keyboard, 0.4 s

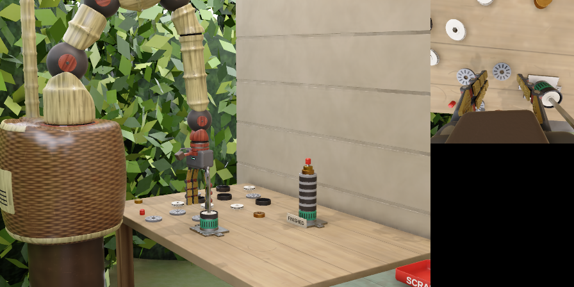R -57 517 2073, -1 100 -1, 63 0 -77, 74. Base. Camera 581, 0 15 99, 100 1 0

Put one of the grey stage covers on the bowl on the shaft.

> a1 f5
